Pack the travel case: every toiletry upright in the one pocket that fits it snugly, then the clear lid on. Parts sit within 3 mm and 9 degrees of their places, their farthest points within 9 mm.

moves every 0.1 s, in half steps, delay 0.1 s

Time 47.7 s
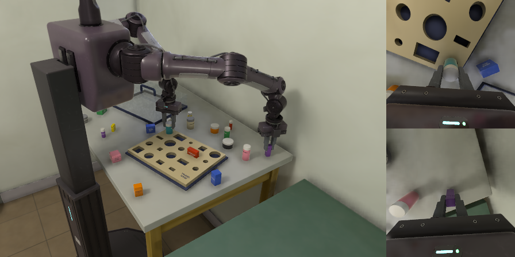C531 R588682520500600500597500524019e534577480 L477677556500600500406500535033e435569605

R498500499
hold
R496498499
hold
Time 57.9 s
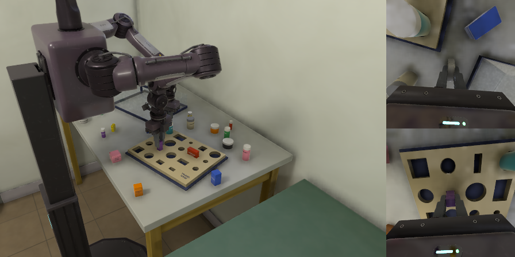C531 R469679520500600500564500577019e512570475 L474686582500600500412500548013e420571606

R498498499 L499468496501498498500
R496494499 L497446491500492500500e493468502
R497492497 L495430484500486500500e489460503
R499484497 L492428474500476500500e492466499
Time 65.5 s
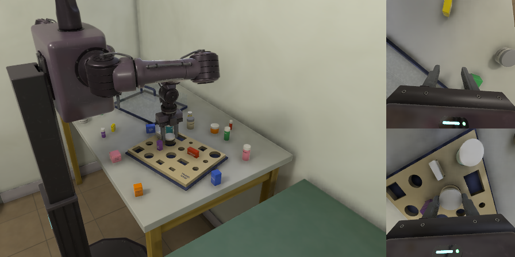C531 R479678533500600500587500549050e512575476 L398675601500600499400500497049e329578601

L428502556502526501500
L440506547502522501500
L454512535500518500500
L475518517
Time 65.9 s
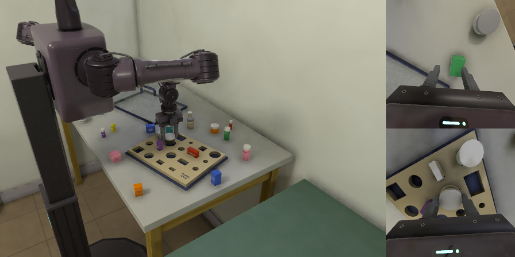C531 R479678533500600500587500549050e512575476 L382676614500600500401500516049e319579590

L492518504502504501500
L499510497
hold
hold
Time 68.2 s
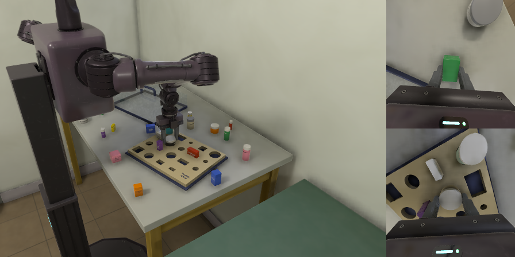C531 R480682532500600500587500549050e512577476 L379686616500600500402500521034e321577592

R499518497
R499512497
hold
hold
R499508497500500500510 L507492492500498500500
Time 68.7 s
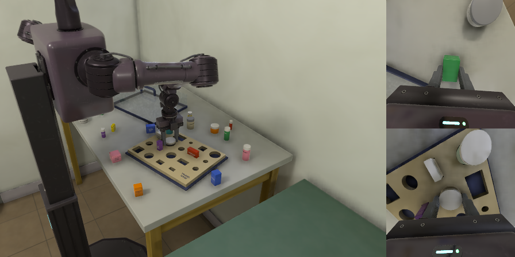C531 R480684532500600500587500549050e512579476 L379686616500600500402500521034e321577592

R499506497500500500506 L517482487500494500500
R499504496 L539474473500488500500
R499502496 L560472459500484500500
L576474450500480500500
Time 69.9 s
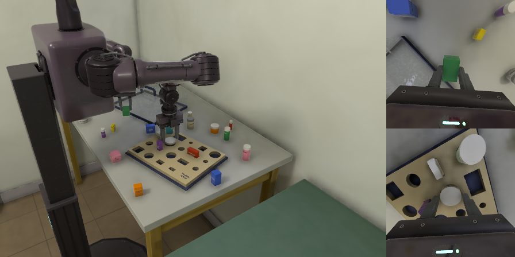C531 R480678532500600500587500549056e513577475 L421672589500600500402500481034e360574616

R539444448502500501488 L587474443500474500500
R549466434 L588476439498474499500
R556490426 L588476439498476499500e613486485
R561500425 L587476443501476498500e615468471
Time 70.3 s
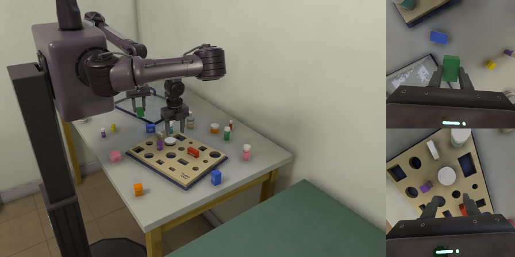C531 R487667523500600500587500549056e516568461 L441667577500600500407499462034e387572618

R559504425 L586476444501474498500e607470464
R559504425 L584474444500474500500e599474457
R558502427 L584474444500476500500e595474450
R557504424 L584476444500476500500e589470441
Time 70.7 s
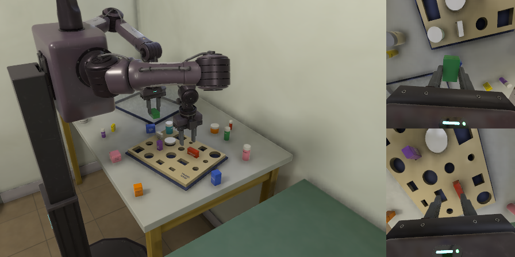C531 R501668506500600500587500549044e516567441 L461662564500600500416500445034e411565610

R558502427 L586478444499476497500e580470436
R558504427 L584488446501476498500e574492436
R556504428 L580504449501478498500e570514435
R552504433 L560540461498482499500e556534447
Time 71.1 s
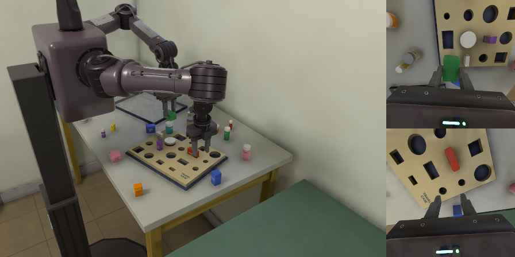C531 R515669489500600500587500549044e511567423 L480658551500600500428500430034e429560596

R548506438 L537570477498488499500
R539508452 L516576491
R527512465 L501566498
R513514479 L495546503501500498500
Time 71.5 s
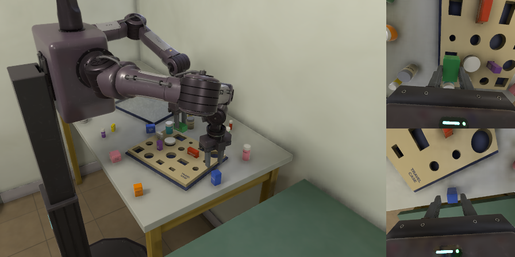C531 R526671475500600500587500549044e506569412 L491670544499600500435499424034e439569587

R503514491e501512498 L495528503
R499508497 L496512501
R498502499500502500500 L496504499
hold
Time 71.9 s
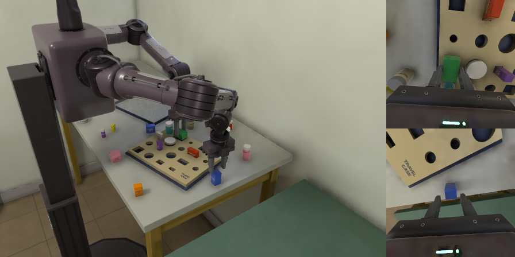C531 R528674472500600500587500549044e505571410 L491678545500600500435500424034e439574586

hold
hold
hold
R495498503 L495498503
R494498504 L492498504
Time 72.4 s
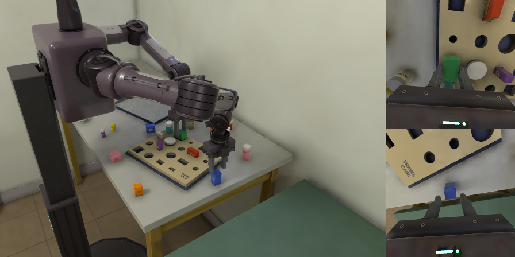C531 R529674472500600500587500549044e505571410 L491678545500600500435500424034e440574586

hold
R496496501
hold
hold
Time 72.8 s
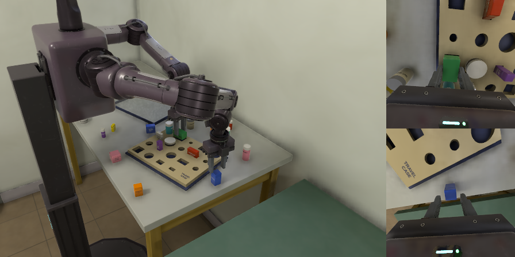C531 R528673473500600500587500549044e505571411 L490678545500600500435500424034e439574587

hold
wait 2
R496510501500498500500 L495502503
R496522501 L495504503
R497532501498498499500 L496508501
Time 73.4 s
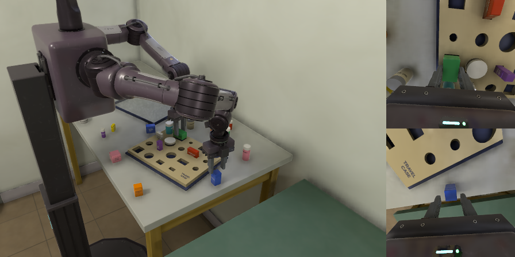C531 R528675473500600500587500549044e505571411 L490678545500600500435500424034e439574587

R498536499499498497480 L497512501
R497528501 L497516501
R496514501 L496518501
R496504499 L496518501
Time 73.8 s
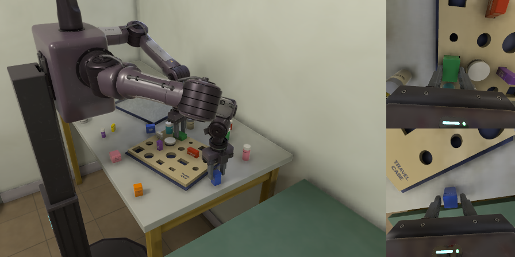C531 R528682473501600500586500550044e507573413 L490681545500600500435500424034e439575586

L497518501
hold
R499500502
hold
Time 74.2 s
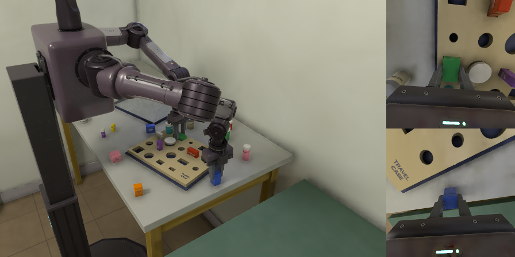C531 R528683473501600500586500550028e507574413 L490683545500600500435500424034e440577586

hold
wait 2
R497492501 L497506501500498500511
R497482503 L497504501
R496468511500498500500
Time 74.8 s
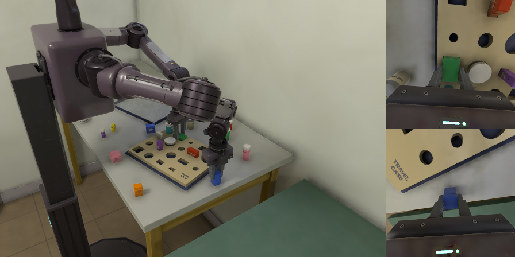C531 R528682473501600500586500550028e507574414 L490683545500600500436500424034e440577586

R490460522499496502500 L497502501
R487456540499492502500 L497500501
R483456558500488500500
R479462569500486500500 L496496501
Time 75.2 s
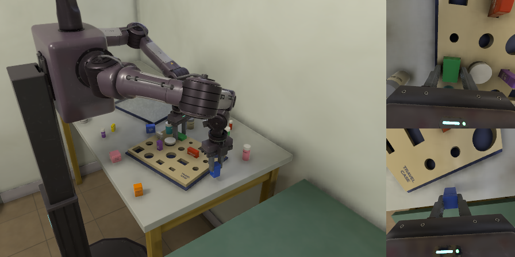C531 R527674478500600500585500553028e508572415 L490683545500600500436500423045e439577586

R478468573500486500500 L496494501
R477474575500486500500 L496484501
R476478576500486500500 L499472504
R476484578500486500500 L505460523e496470507
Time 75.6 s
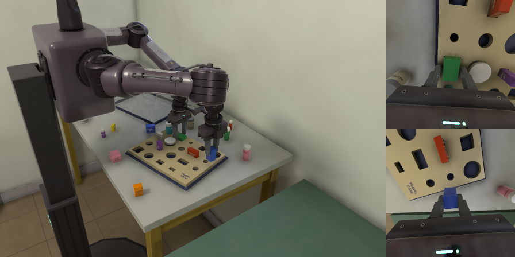C531 R523667494500600500578500562028e513569427 L490682545500600500436500423045e439576586

R478488577500484500500 L512454546500500500508
R478494579503484499500 L523460571500498500500
R479502575503486499500e505498580 L528472587
R481516563500488500500 L528482592500498500500
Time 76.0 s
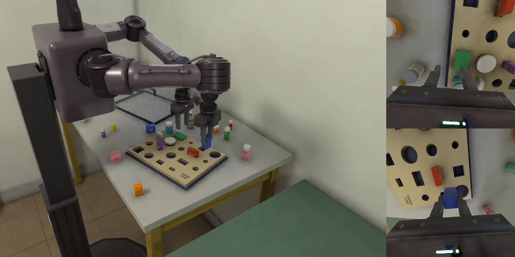C531 R519665511500600500571500571028e516568443 L494673555500600500436500423045e437570590

R484528547500490500500 L528488587
R489534526 L524498573500498500500
R495532509 L518504554
R497526501 L508510532
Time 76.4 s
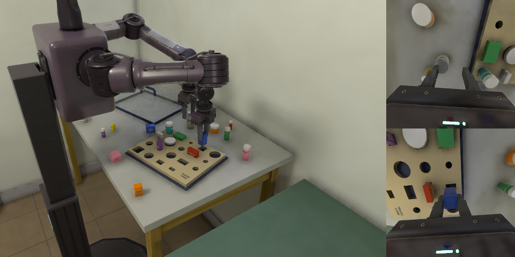C531 R516671523500600500565500576028e516570455 L500671574500600499437499422053e435569592

R498516499 L503510516
L500506506
R496500499500498500500 L497502501
hold
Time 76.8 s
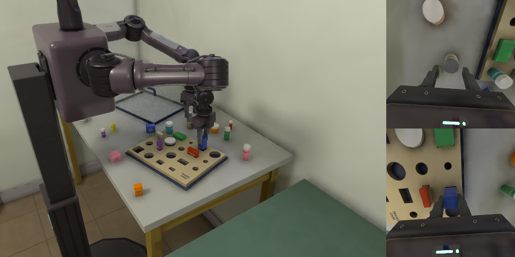C531 R516675523500600500566500576028e516573456 L502673579500600499437499422053e436570591

hold
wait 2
R498498499
R499498497 L497498497
hold
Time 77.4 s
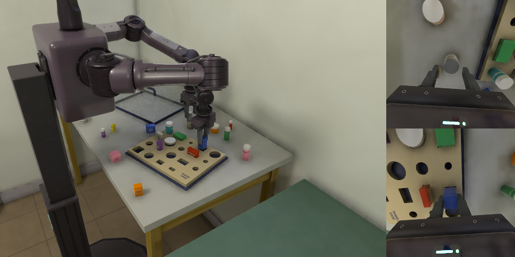C531 R516675523500600500565500576028e516573456 L502673579500600500437500422053e436571591

L496500499
hold
hold
R497502501 L494508500
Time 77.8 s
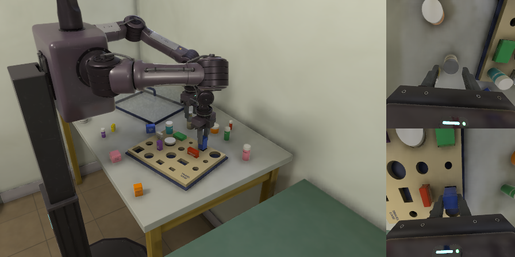C531 R516675522500600500565500576028e516573456 L502673579500600500437500422053e436571591

R500504500 L492520499
R498508499 L494532500
R498512499 L496538499500500500480
R498516499 L496530499
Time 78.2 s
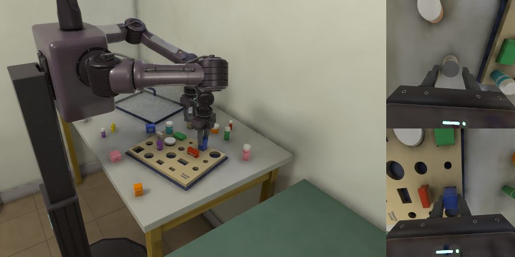C531 R516677523500600500565500576028e516573456 L502679579500600500438500422053e436573591

R498518499 L496514499
R496518499 L497504501
R496514499
R498510499
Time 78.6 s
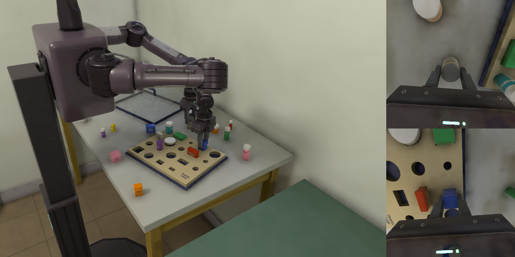C531 R516680523500600500565500576028e516575457 L502682579500600500438500422039e437576590

L498500499
hold
hold
hold
hold
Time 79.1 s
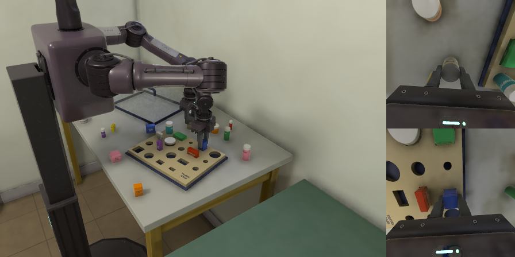C531 R516680523501600500565500576028e516575458 L502682579500600500437500422038e437577589

hold
hold
L499500502
hold
L500500500
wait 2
R498508499500500500511 L498488499e503488497
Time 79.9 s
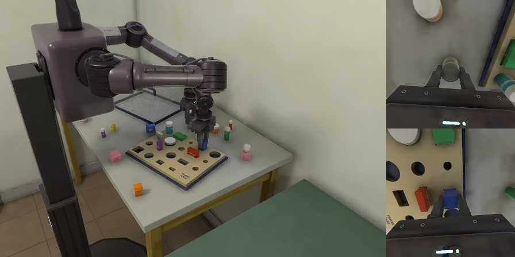C531 R516680523500600500565500576028e516575458 L502682579500600500438500422038e437577589

R498506499 L496472499
R498504499 L494452494
R498502499 L490434486
L479424470
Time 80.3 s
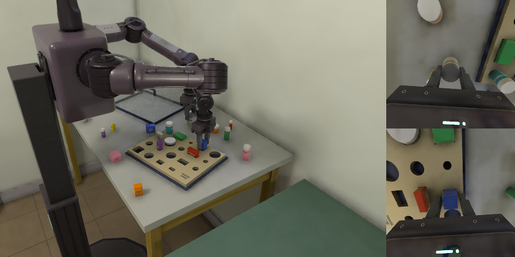C531 R517681523500600500565500576039e516576458 L502675578500600500437500422038e436572591

R494494498 L465424453
R494494498 L456438435
R496492499 L451456425e493472502
R498486499 L449474420500502500500
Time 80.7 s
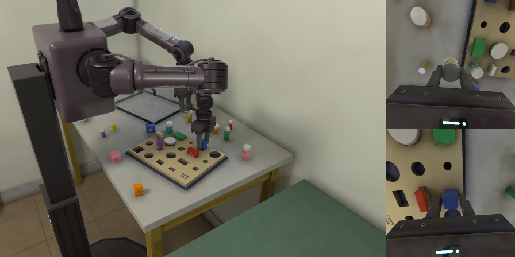C531 R516680523500600500565500576039e516576457 L494660566500600500438500422038e432563595

R501476498 L448486415
R507460498 L448494415
R518446496500502500506e501466492 L446498415
R544450489500504500500e499470491 L447498413e522490473
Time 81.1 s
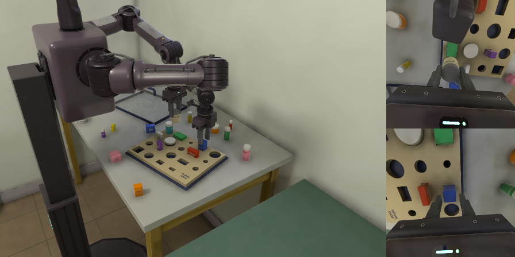C531 R518673523500600500565500576039e516573456 L483657548501600500437500422038e431561594

R570462486500506500500 L447498413500502500500e525482464
R586478482500508500500 L446500415e524490466
R591490480500508500500 L446504415
R591498480500508500500 L448512417
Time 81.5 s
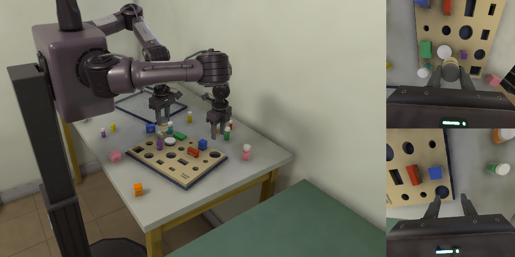C531 R534666519500600500569500573045e516568453 L471657528501600501436501423038e436558587

R590500484500508500500 L449522420499502502500
R583500486498508499500 L454536430
R575502485499508497500 L460548442
R561506487501506498500 L472552463
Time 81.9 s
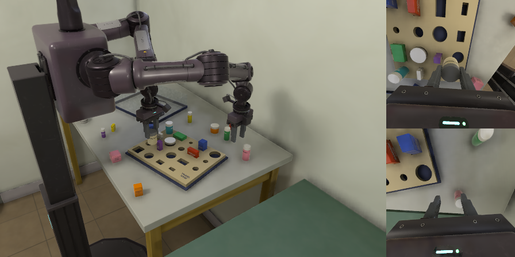C531 R555667515499600500573501568045e516569456 L461664512500600501435500424038e444564577

R544510489501504498500 L485550482
R523512495 L494538494
R506514500 L496524499
R498508499 L495512503
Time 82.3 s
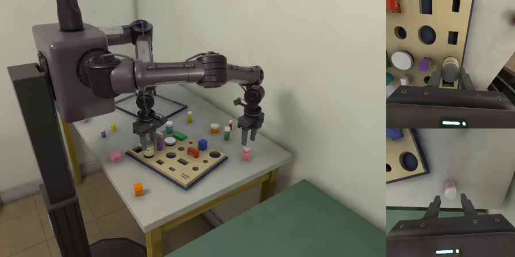C531 R564669513500600500575500566045e516572461 L459674508500600500436500423038e447571572

hold
hold
L498498499
hold
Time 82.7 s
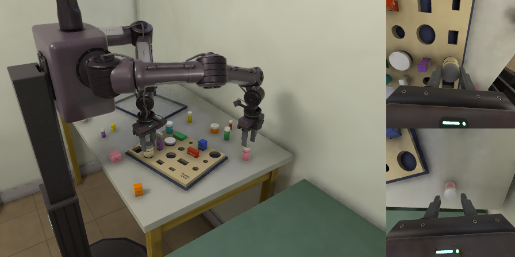C531 R564670513500600500575500566045e516573462 L459675508500600500436500424038e447572572

hold
hold
R496498501
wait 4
L496498501
hold
hold
R494508500 L495498503
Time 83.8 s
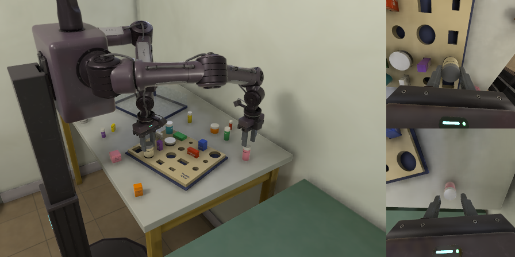C531 R564670513500600500575500566045e516573462 L459675508500600500436500424038e447572572

R494520500 L492500504
R496532501 L494502504
R496536501500500500480 L497506501
R494528500 L497510501
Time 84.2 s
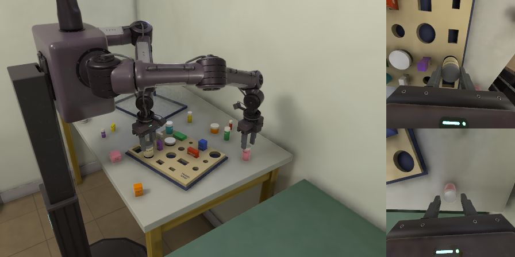C531 R564675513500600500575500566045e516575463 L458675508500600500436500424038e447572573

R496516499 L496512501
L496514499
L496518499
L496518501
